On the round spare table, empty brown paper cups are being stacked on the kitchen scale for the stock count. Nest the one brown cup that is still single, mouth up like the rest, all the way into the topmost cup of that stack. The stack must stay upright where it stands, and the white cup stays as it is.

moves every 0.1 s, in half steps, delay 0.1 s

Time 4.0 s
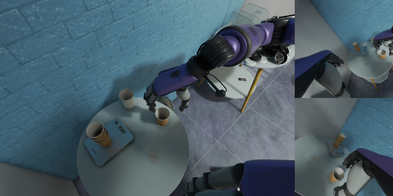C554 R515655343500600498400501507112t526513718i537651719m507652719r478652713l452656691e651605414 L545593250500600500600500492168t526519716i537318718m507317719r478316713l451319680e570526126

R478514492
R487508499
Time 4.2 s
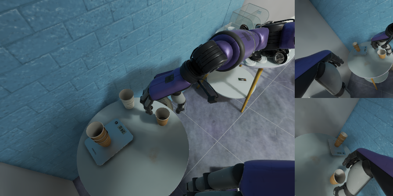C554 R512658342503600500400503508112t526513718i537651719m507652719r478652713l452656691e645608409 L545593250500600500600500492168t526519716i537318718m507317719r478316713l451319680e570526126

R496504499
hold
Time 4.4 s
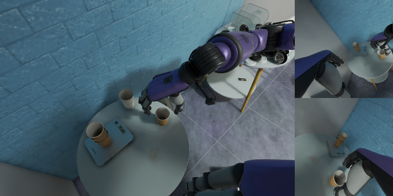C554 R511659341501600500400501508112t526513718i537651719m507652719r478652713l452656691e644609408 L545593250500600500600500492168t526519716i537318718m507317719r478316713l451319680e570526126

hold
hold
